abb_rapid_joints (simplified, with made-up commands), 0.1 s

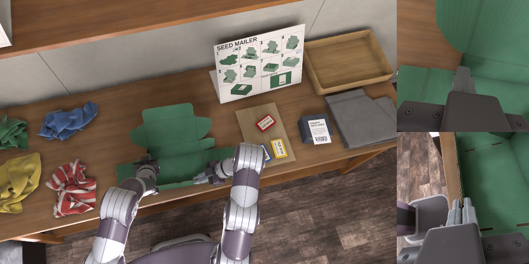R joints 23 54 12 108 -116 -52 10, 392 -159 68, 3 76 -65, 100 -6 -3, 6. L joints -27 28 37 98 33 -29 -12, 524 22 114, 69 -5 -72, -7 -100 1, 0. Torso joints 706. Base. Camera 95 -93 1390, 36 -9 -93, -24 -97 0
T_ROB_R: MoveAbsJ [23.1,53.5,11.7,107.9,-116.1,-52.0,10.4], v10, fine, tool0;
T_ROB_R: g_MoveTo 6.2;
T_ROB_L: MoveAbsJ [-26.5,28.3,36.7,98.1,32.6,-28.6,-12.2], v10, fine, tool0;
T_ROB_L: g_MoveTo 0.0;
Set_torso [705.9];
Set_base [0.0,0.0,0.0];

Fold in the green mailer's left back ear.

T_ROB_R: MoveAbsJ [23.2,54.0,11.7,107.5,-116.0,-52.2,10.2], v20, fine, tool0;
T_ROB_R: g_MoveTo 0.0;
T_ROB_L: MoveAbsJ [-26.8,28.8,36.2,98.3,34.3,-29.1,-14.2], v20, fine, tool0;
Set_base [0.1,0.0,0.0];
